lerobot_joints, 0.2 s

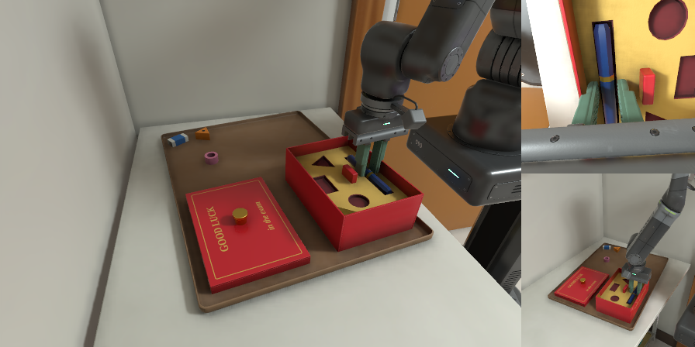R joints -22 33 119 0 27 -77, 377 59 74, 0 0 -100, 99 17 0, 22. Torso joints 434. Base. Camera 670 538 433, -14 -81 -58, -98 18 -2
{"j1.pos": -22.2, "j2.pos": 33.4, "j3.pos": 119.3, "j4.pos": -0.1, "j5.pos": 27.3, "j6.pos": -77.3, "grip.pos": 20, "t1.pos": 433.8, "forward.pos": 0.0, "left.pos": 0.0, "turn_left.pos": 0.0}

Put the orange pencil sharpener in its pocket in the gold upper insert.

{"j1.pos": -21.9, "j2.pos": 30.5, "j3.pos": 118.7, "j4.pos": -0.1, "j5.pos": 30.9, "j6.pos": -77.3, "grip.pos": 20, "t1.pos": 433.9, "forward.pos": 0.0, "left.pos": 0.0, "turn_left.pos": 0.0}
